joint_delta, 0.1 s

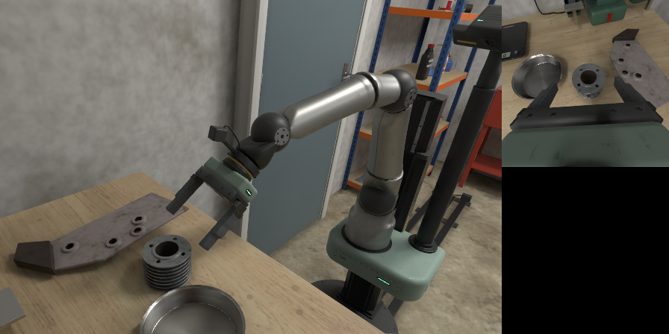R joints -8 16 -22 89 16 25 167, 697 -107 103, 77 -12 -63, -16 -99 0, 110. Torso joints 288. Base. Camera 998 276 471, -68 -57 -46, -67 74 8

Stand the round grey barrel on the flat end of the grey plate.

R495533483490553491451496 B500500500
